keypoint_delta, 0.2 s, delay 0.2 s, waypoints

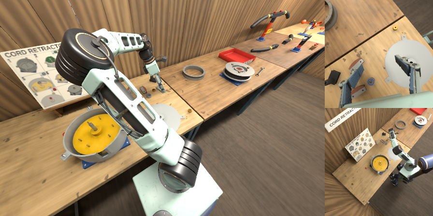R -6 461 577, 35 94 1, 21 -6 -98, 109. Base. Camera 1461, 0 77 64, 100 0 0

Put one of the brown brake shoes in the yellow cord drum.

R514527549435508501493512511 B500500500
